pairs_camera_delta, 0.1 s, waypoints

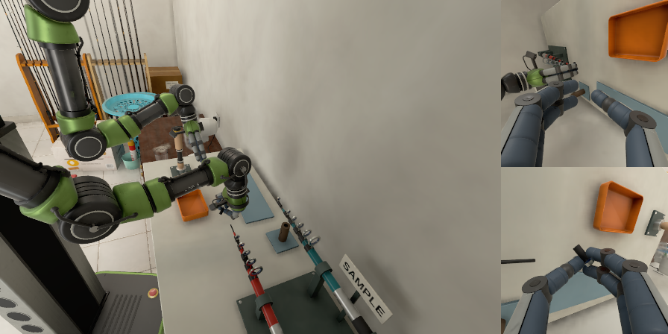R -87 141 849, -35 42 84, -52 -83 19, 0, tips 0 -9 145, 12 10 147, -12 4 145. L -183 -36 919, 32 93 -19, -12 24 96, 16, tips 0 17 145, 12 -16 147, -12 -16 146. Base. Camera 747, 9 -79 -61

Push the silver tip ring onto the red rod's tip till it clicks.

R: position x=+3 y=+4 z=+7 rotation rx=-6.6 ry=-8.5 rz=-12.6 thumb thumb_x=+0 thumb_y=+5 thumb_z=-1 index index_x=+0 index_y=-8 index_z=-3 middle middle_x=+0 middle_y=+0 middle_z=+1 | L: position x=+0 y=+0 z=+0 grip=+1 thumb thumb_x=+0 thumb_y=+0 thumb_z=+0 index index_x=+0 index_y=-1 index_z=+0 middle middle_x=+0 middle_y=+1 middle_z=+0 | base forward=+0 left=+0 turn_left=+0.0
